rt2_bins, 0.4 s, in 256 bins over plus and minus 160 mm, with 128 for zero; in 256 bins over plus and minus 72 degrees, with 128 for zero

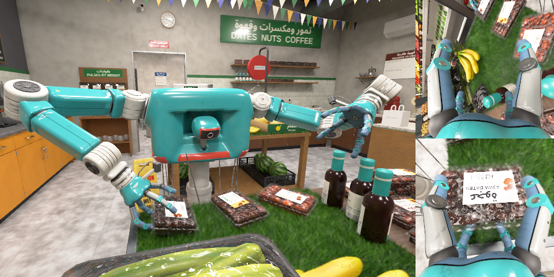R 367 -197 34, 7 62 -78, 66 -61 -43, 107, tips 0 -79 120, 77 0 119, 0 42 122, -32 0 122. L 458 305 252, 15 -80 -58, -96 1 -27, 126, tips 0 73 123, 73 0 123, 0 -73 123, -73 0 123. Camera 920 -199 369, -94 25 -22, 25 97 0

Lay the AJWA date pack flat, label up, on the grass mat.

0 128 111 129 116 129 128 29 128 126 127 130 128 127 128 128 128 127 128 129 128 128 128 128 128 128 0 128 128 128 128 128 128 128 128 128 128 128 128
